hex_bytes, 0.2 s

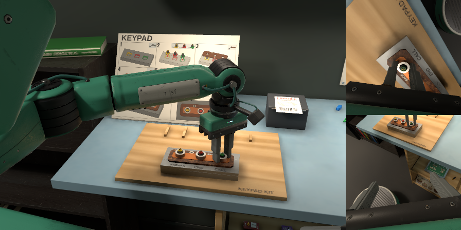R 222 339 322, -37 68 63, 88 4 48, 110. L 108 466 664, 0 100 0, -87 0 -50, 24. Camera 523, -2 46 89, 100 3 0

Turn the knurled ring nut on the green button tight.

8008008008008008000008008008008028009E3FFF
